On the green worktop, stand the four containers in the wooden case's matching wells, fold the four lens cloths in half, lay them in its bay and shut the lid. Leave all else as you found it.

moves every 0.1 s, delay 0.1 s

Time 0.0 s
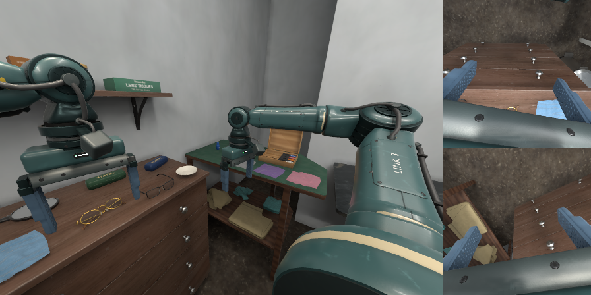C518 R513568357500600499427500432110e580514323 L443549305500600501427501432110e409508239 E457518

hold
E490505
E465517
E432532
E404545
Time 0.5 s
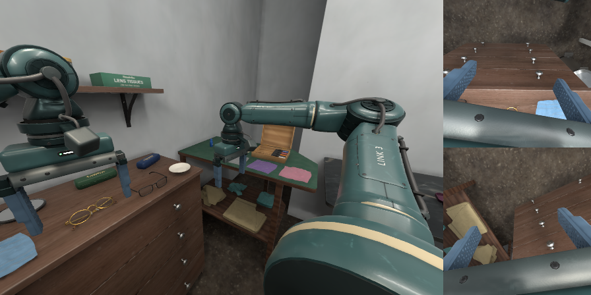C520 R503567358500600499432500427110e572513329 L437548300500600501432501426110e409507232 E452520

E393550
E402546
E429533
hold
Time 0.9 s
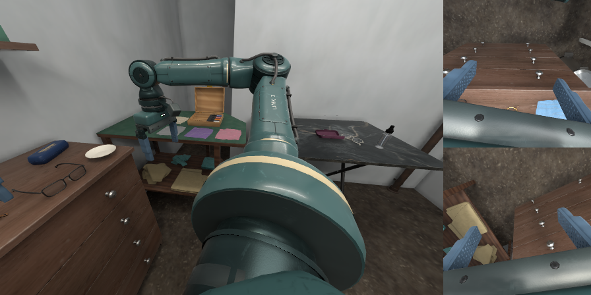C532 R447563348500600499469500405110e522508351 L412543269500600501469501405110e414502194 E428532

hold
hold
hold
hold
hold
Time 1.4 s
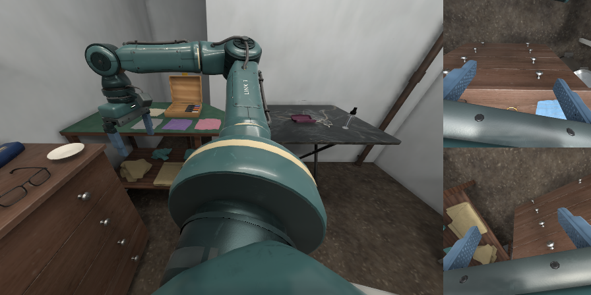C534 R436562343500600499478500403110e511507353 L408542261500600501478501402110e417501187 E423534

hold
E507501
E525504
E551508
E581512
E609515
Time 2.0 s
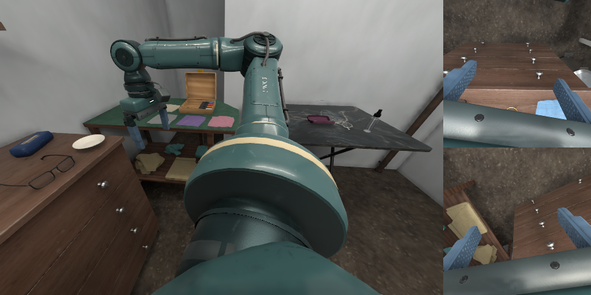C535 R452561351500600499465500406110e527507350 L413542273500600501466501406110e413500198 E430535

E633518
E651521
E663523
E667523
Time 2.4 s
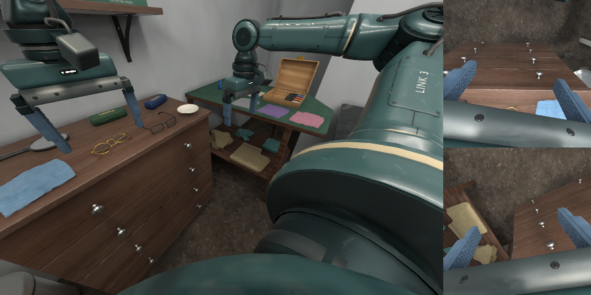C540 R527559357500600499420500440110e589505316 L452540312500600501420501440110e411498250 E463540

E664522
E655521
E639519
E616516
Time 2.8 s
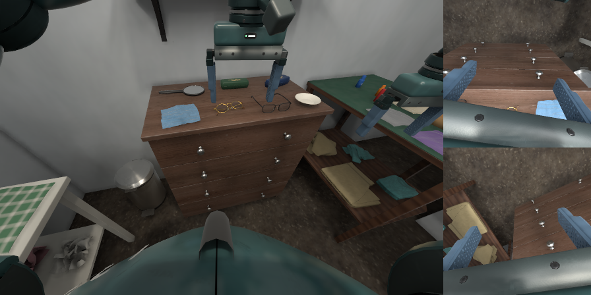C545 R604557309500600500400500506110e625503237 L518538324501600500400501505110e446496302 E503546

E588512
E556508
hold
hold
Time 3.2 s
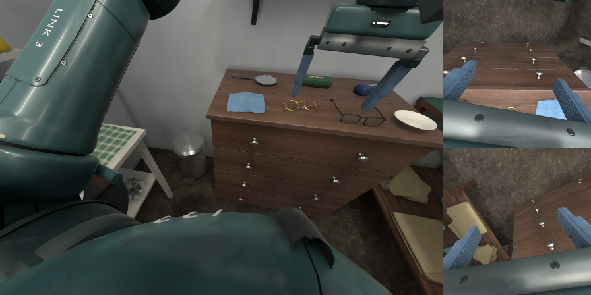C548 R626556266499600500409500542110e620502192 L551536311501600500409501541110e477495317 E524548

hold
hold
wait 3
B501500498
B502499493
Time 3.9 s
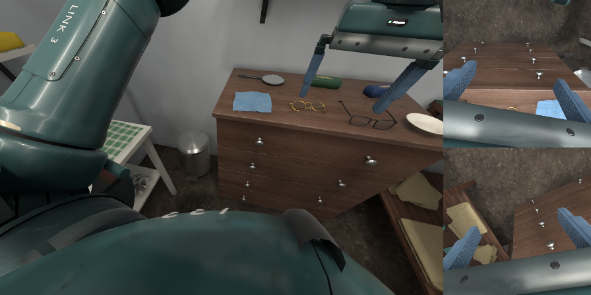C548 R627556264499600500410500544110e619502189 L553536310501600500410501543110e479495317 E526549

B505498485
B508496477
B510495470
B512494462
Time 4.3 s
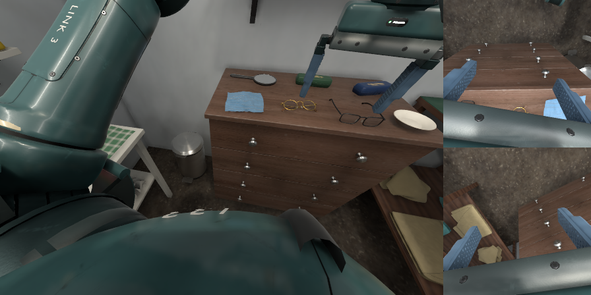C549 R627556264500600500410500544110e619502190 L553536310501600500410501543110e477495317 E526549

B514494456
B516493450
B518491444
B520490438
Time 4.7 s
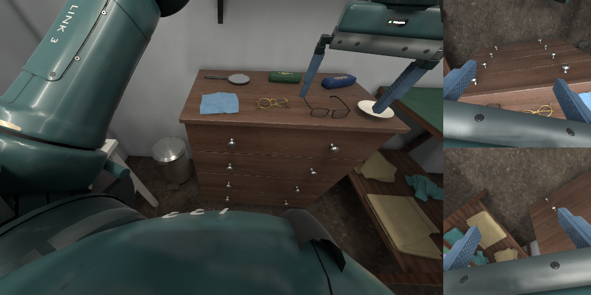C549 R627556264500600500410500544110e619502191 L553536310501600500410501543110e476495316 E526549

B521489434
B523489429
B524488424
B525488422
